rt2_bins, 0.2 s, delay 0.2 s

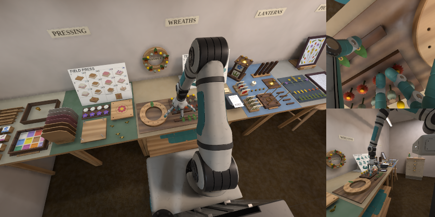R 540 -46 81, 0 1 -100, 100 3 0, 46, tips 0 -61 147, 111 -36 129, 9 13 147, -9 13 147, -112 -36 129. Base. Camera 12 173 942, 55 -10 -83, -19 -98 0

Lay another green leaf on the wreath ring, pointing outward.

0 126 125 117 127 128 128 182 128 128 128 128 128 128 128 128 128 128 128 128 128 128 128 128 128 128
